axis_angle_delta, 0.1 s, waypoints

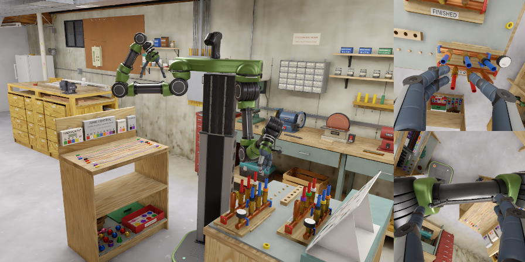R 143 -380 1553, 0 0 -100, 39 -92 0, 126, tips 0 -75 146, 12 74 147, -12 74 147. L 405 398 1143, -2 -2 -100, 96 -28 -1, 36, tips 0 27 145, 12 -26 146, -12 -26 147. Base. Camera 1864 570 1733, -90 -33 -27, -35 93 3

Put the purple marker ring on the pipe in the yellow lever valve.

right position: 0.1 0.0 0.0
left position: -5.8 2.7 -2.7; rotation: -0.04 0.12 -0.99 3.1; thumb: 0.0 -0.1 0.0; index: 0.0 0.1 0.0; middle: 0.0 0.0 0.0
base: 0.0 0.0 0.0
